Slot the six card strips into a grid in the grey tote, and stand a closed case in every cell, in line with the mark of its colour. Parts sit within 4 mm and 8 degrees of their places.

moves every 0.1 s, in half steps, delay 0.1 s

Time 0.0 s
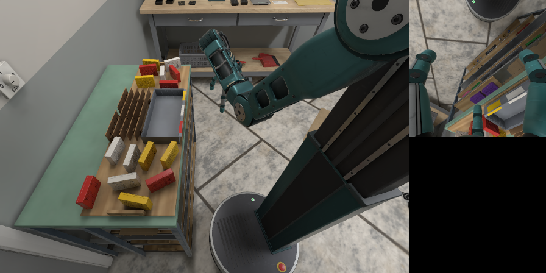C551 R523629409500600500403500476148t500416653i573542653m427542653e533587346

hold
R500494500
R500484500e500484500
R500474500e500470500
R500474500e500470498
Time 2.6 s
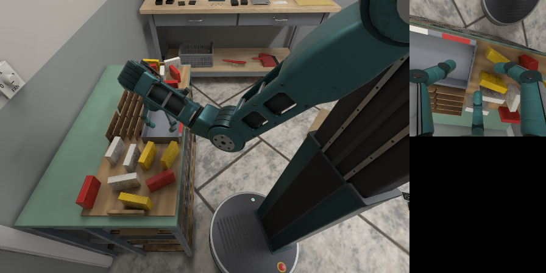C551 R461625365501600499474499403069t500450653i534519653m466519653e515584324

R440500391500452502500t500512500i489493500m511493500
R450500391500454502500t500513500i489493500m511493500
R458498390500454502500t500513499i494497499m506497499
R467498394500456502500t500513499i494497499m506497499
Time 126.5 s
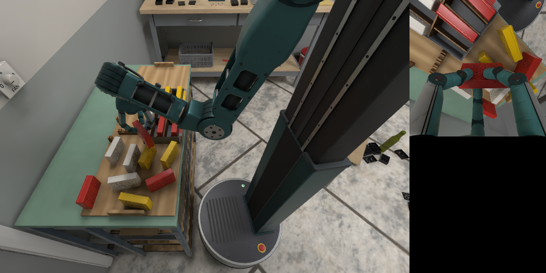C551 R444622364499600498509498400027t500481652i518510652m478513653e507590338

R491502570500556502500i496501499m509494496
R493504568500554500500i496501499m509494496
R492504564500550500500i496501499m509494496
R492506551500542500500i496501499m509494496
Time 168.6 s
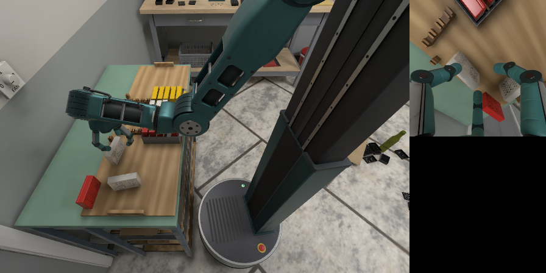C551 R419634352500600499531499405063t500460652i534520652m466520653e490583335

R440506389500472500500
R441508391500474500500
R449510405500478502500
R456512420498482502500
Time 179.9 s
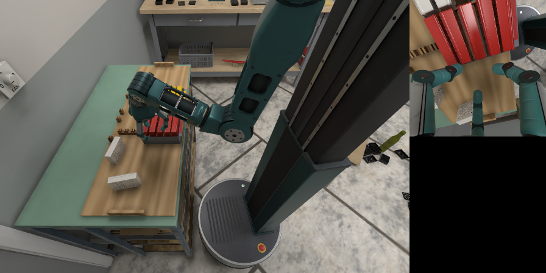C551 R449633364503600501570498428059t500462652i533519652m467519653e521594338

R445506392498460502500
R445506394498462502500
R445510396497464504500
R450514409497470504500
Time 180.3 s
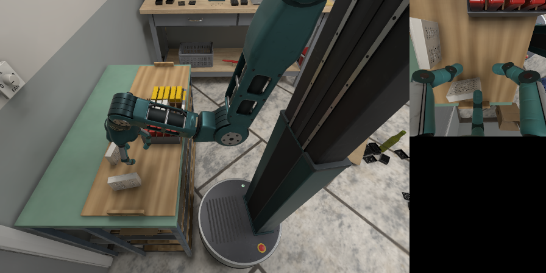C551 R437635341502600501587499451059t500462652i533519652m467519653e516593335

R459516425497476504500
R471518448498484502500
R484518466498490502500
R493510484
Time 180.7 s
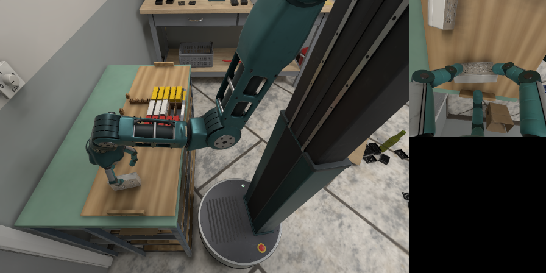C551 R429639327501600501594499466059t500462652i533519652m467519653e510591331

hold
R500500500
hold
R500504500t500502500i498499500m503498500
R500520500t500508500i493496500m508496500
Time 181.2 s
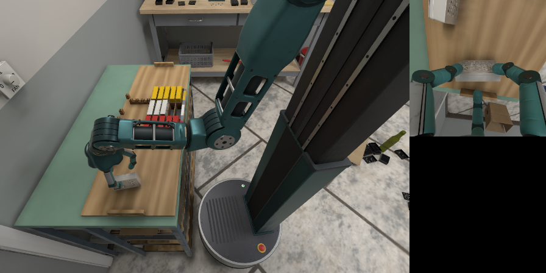C551 R429639325500600500594500467059t500462652i533519652m467519653e510591331

R502534502500498500500t500511500i490494500m511494500
R502526502t500511500i490494500m511494500
R500510500t500511500i490494500m511494500
Rt500502500i497498499m503498499
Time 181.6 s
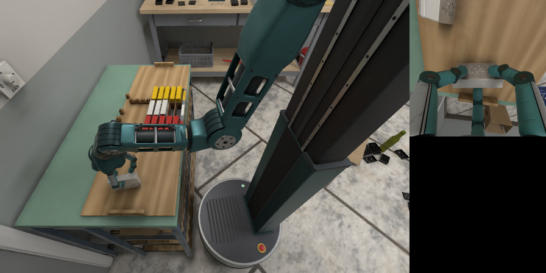C551 R429644326500600500595500467039t500472652i524514652m476514653e510591331

Rt500503499i495497498m506497497
hold
R500498500t500505498i494497498m508495497
R500486500
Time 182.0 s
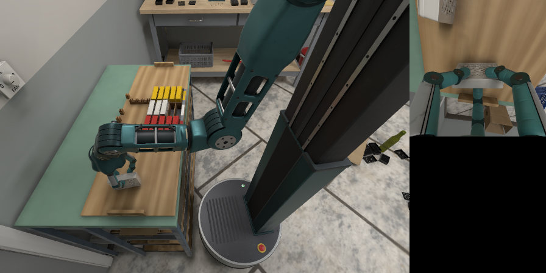C551 R429645326500600500595500467032t500476652i520512652m479512652e510591331

R500472502500502500500
R504454509500506500500
R512438523500512500500
R528438554500530500500
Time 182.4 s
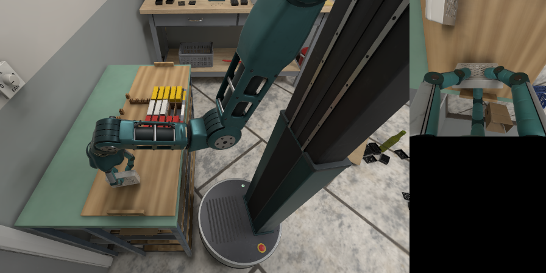C551 R429639326500600500594500466030t500478651i519511652m479512653e510591331

R543448586500548498500
R550462601498556498500
R551472604498560500500
R551480604500562500500
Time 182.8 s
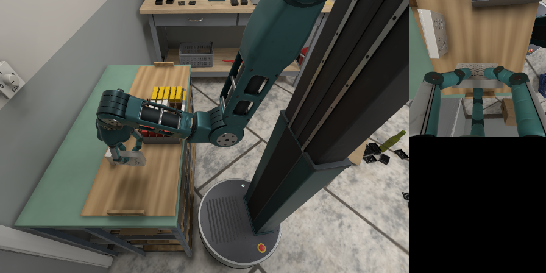C551 R437628342500600499580500439030t500478651i519511652m479512653e513592334

R552484602500562498500
R550488599500562498500
R549492597500562498500
R549494597500562498500
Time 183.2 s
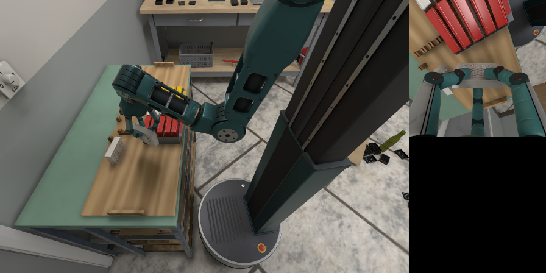C551 R448624363499600498545499411030t500478651i519511652m479512653e516593338

R549496597500560498500
R549498597502560500500
R549500597502562500500
R549502597500560498500
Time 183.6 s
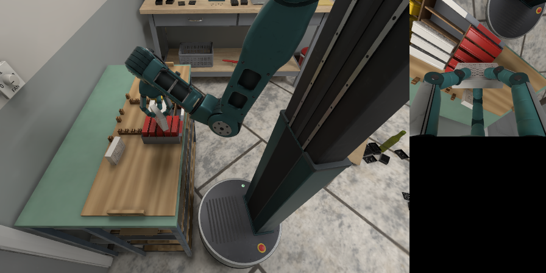C551 R458623383498600498502498400030t500478651i519511652m479512653e515592343

R545504594500558498500
R539506581502550500500
R533508563502538500500
R524508543502526498500
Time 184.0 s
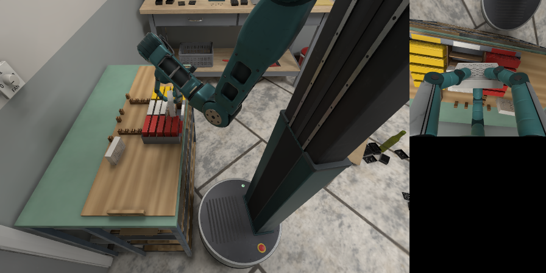C551 R468624403497600499461498408030t500478651i519511652m479512653e512590351

R515508525502516498500
R506506511
hold
R498500500500500500500
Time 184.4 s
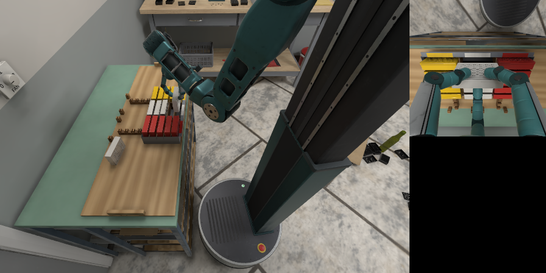C551 R472625409497600500449499414030t500478651i519511652m479512653e511590353

hold
R500502500
R500510500
R500518500500500502500
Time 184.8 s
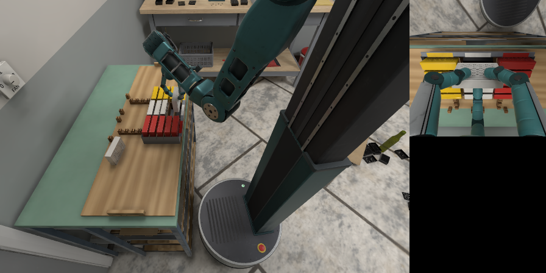C551 R471626409497600500449499414030t500478651i519511652m479512653e511590354

R498524500
R500528500
R500528500
R500528500
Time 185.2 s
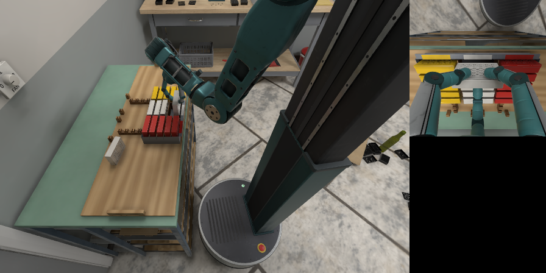C551 R471631409496600500449498414030t500478651i519511652m479512653e512590353

R500538498
R500546498
R500546500
R500536500
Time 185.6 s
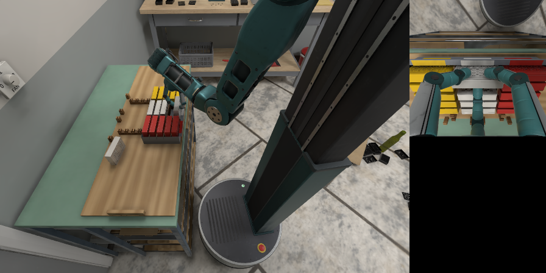C551 R471640409496600500449498414030t500478651i519511652m479512653e514591352

R500520500
R500506500
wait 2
Rt500501500i497498499m506497498
R502498500t500495501i504502500m499500499
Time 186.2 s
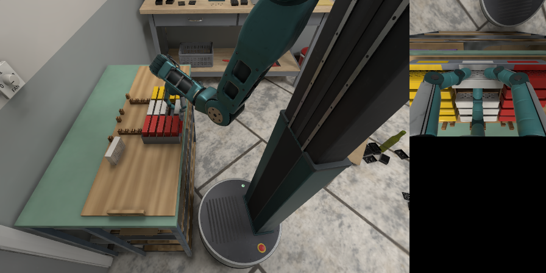C551 R471643409496600500449498414030t500478651i519511652m479512653e514591351

Rt500487501i511506501m492505500
R502496500t500486501i513508501m489506500
R500488498t500489500i511506501m490506500
R498478498500498500500t500495500
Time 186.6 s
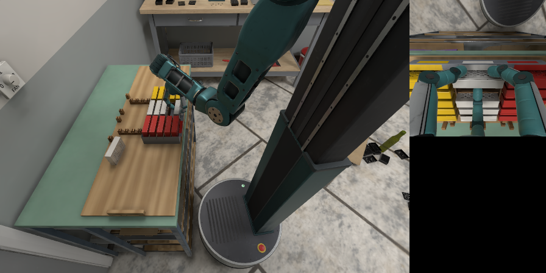C551 R472643409496600500449498414048t500467653i527516653m473516653e514591351

R490472490500494500500m498501500
R476472479500488500500
R449480458500476498500
R426492439498464498500
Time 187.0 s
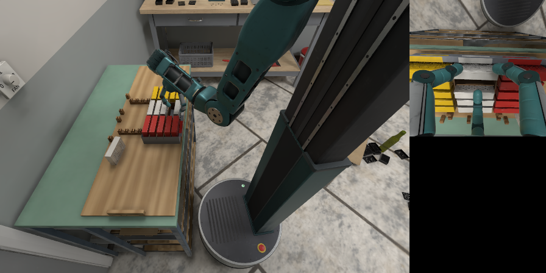C551 R469638407496600500453498412059t500462653i533519653m467519653e514591351

R412498426498458498500
R407500421500456500500
R406500419500456500500
R406502419500458500500
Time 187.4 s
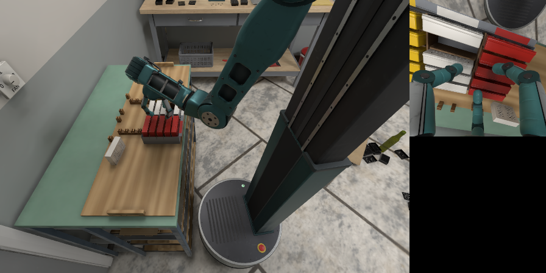C551 R452637393498600499480499402059t500462653i533519653m467519653e508590347

R405502421500460500500
R407502421500460500500
R405502421500462500500
R409504421500464500500
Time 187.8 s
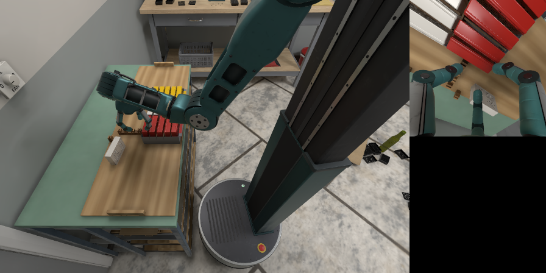C551 R432637376499600499511499401059t500462653i533519653m467519653e498586343

R420506430500470500500
R434506442500476500500
R451508460500482502500
R466508473500488502500
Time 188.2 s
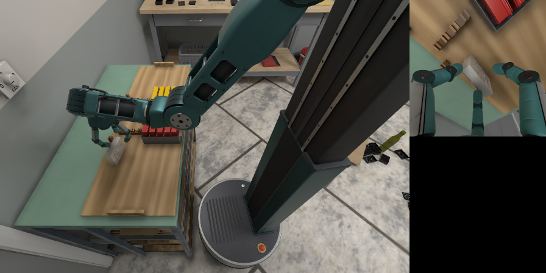C551 R414638361501600500533500406059t500462653i533519653m467519653e485580339

R484506487
hold
hold
hold
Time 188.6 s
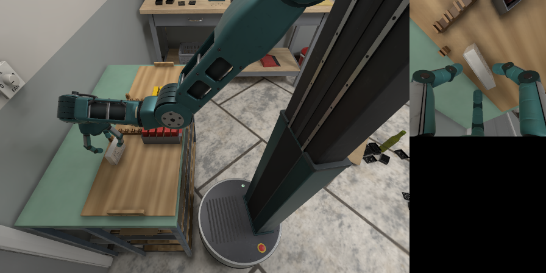C551 R410640357500600500538500408059t500462653i533519653m467519653e482578337

R502518500t500506500i494497500m505497500
R502534500t500512500i490494500m510494500
R502528500t500512500i489494500m511494500
R500510500t500513500i489493500m511494500
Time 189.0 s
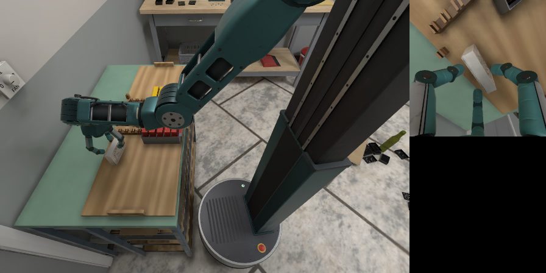C551 R410643357500600500538500407050t500467653i529517653m471517653e482578337

Rt500502499i497498499m503498499
Rt500505498i493496497m506496497
hold
R500498500t500505499i493496497m505497498
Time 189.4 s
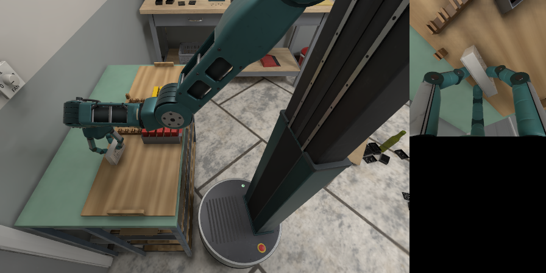C551 R410644357500600500538500407033t500476652i522513653m479512652e482578337

R500488500m505497499
R500474500
R507454507
R517438518500498500500
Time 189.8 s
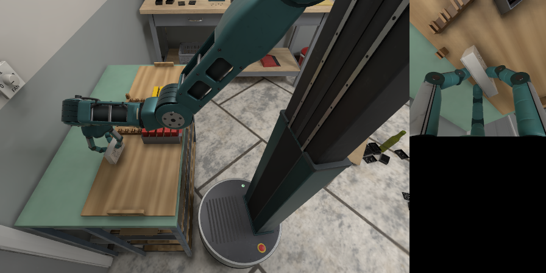C551 R410642357500600500538500407029t500478652i522513653m481511652e482578337

R537430540500494500500
R557432562500492498500
R573444577500492498500
R580458584500492498500
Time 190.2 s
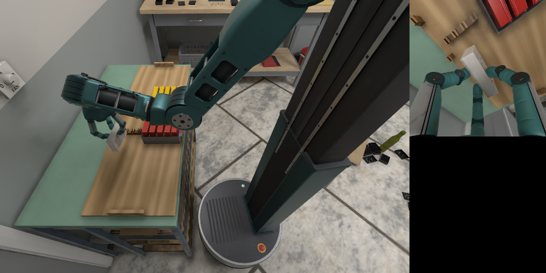C551 R417628365500600500541500409029t500478652i522513653m481511652e489582340

R581470587499492496500
R583478587499494496500
R581488587500496498500
R583494587500496498500
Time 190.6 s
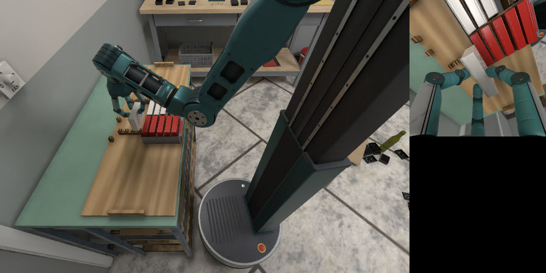C551 R435621383501600499546499411029t500478652i522513653m481511652e500587347

R583500587
R580508583500498498500
R566514570502498498500
R551518553502498498500
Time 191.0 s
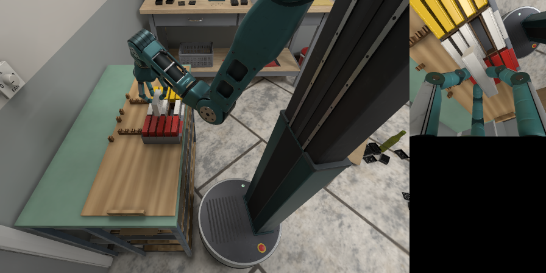C551 R452621401502600499548498412029t500478652i522513653m482511652e509589352

R530520532
R515520515
R507512505
hold
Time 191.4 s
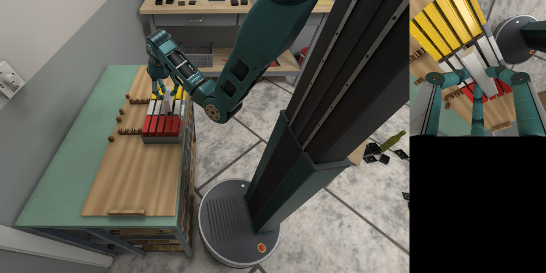C551 R460625409503600500549499413029t500478652i522513653m482511652e513590353

hold
hold
R498508500
R498520500500500502500
R498528500
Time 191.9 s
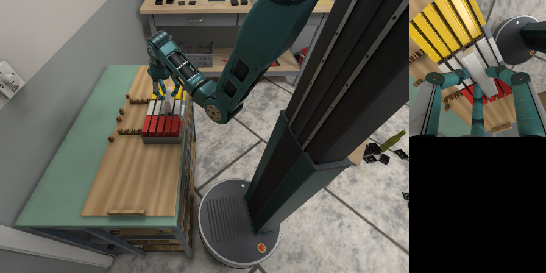C551 R460626409503600500549499413029t500478652i522513653m482511652e513590352

R500530500
R500528500
R500528500
R500530500
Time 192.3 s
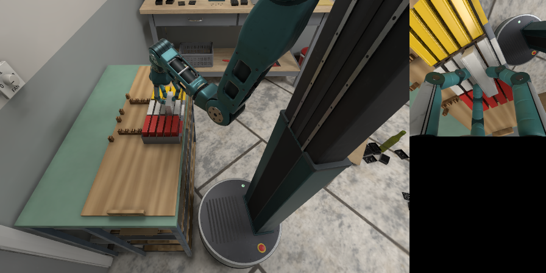C551 R460632409502600500549499413029t500478652i522513653m482511652e515591351

R500532500
R500528500
R500522500
R500512500
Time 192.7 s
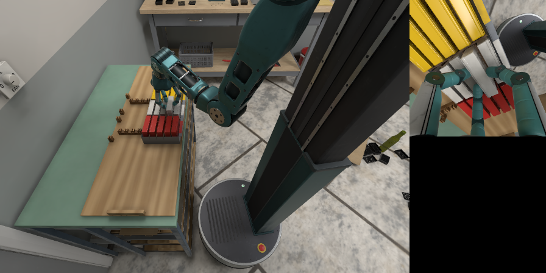C551 R460638409502600500549499413029t500478652i522513653m482511652e516591351

hold
hold
Rt500499499i496498498m500500499
R498500500t500486501i508505500m489507501
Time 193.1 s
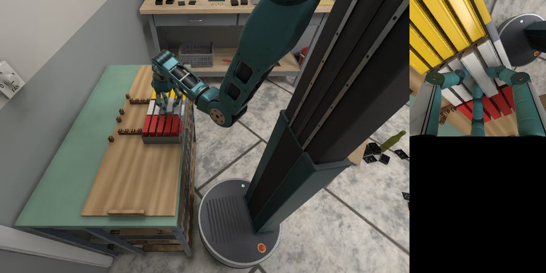C551 R460640409502600500549499413029t500478652i522513653m482511652e516591350

Rt500473501i521512500m475514501
R498496500t500469501i525514500m472516501
R500490500t500476500i524514500m474515500
R500478500t500489499i515509499m486508499
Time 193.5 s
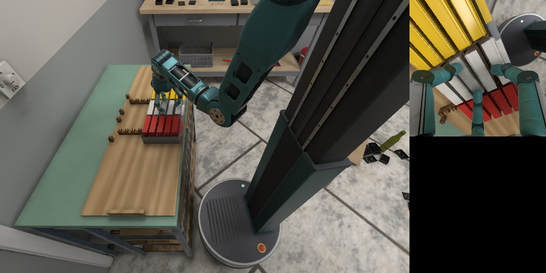C551 R459639409502600500549499413070t500455653i536521653m463521653e516591350

R500462500t500497500i505503500m496502500
R506450501i499500500m501499500
R529444499500506500500t500501500
R551444500500510502500
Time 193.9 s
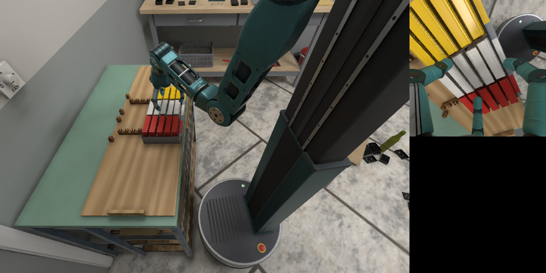C551 R460632409502600500549499413097t500444653i549528652m451528653e515591351

R565460500500512502500
R565476500500514502500
R553492498500512500500
R537502499500508500500
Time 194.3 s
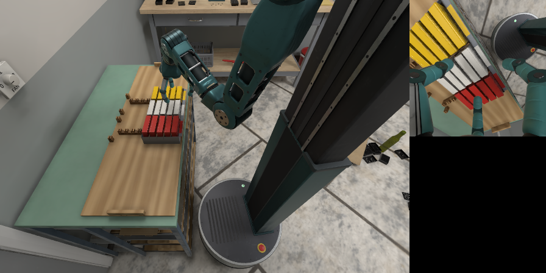C551 R472623409500600500541500409095t500445652i548528652m452528653e520593349

R518504501
hold
R498500500500502498500
hold
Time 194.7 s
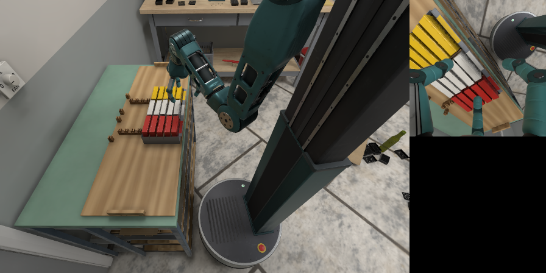C551 R477624409500600500538500407095t500445652i548528652m452528653e523593347

R500498500500500500500
hold
R500500500
hold
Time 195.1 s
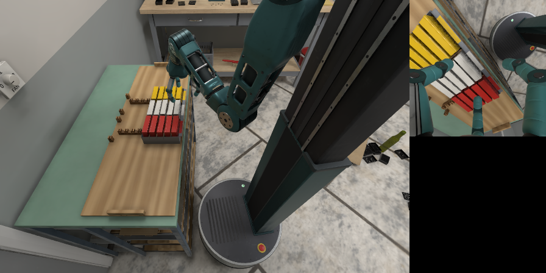C551 R477623409500600500537500407095t500445652i548528652m452528653e523593347

hold
hold
hold
hold
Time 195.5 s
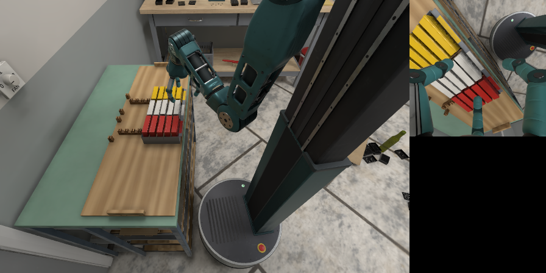C551 R477623409500600500537500407095t500445652i548528652m452528653e523593347

hold
hold
hold
hold
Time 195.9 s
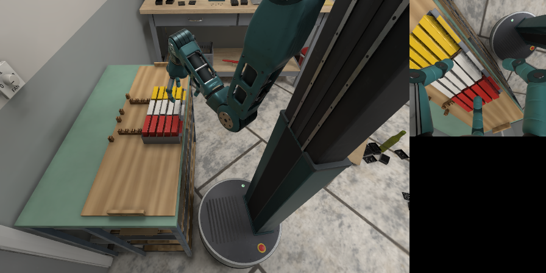C551 R477623409500600500537500407095t500445652i548528652m452528653e523593347

done
